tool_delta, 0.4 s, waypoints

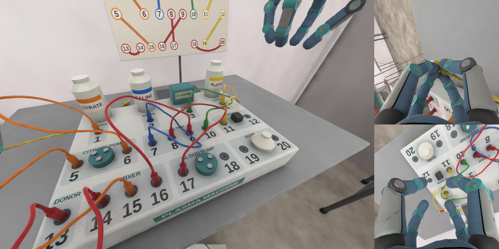R 166 26 243, -6 100 -2, -60 -2 80, 42, tips 0 -27 123, 28 0 123, 0 28 123, -28 0 123. L -392 199 104, 10 70 -71, -75 52 41, 6, tips 0 15 122, 6 0 122, 0 -4 122, -13 0 122. Base. Head 0 41. Camera 1077, 0 66 75, 100 0 0

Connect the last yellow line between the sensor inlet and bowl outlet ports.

R480505506507502533499t500500500i500500500m500499500r500500500 L531466409493496513494t500488493i481500486m500518487r515501492 B500500500
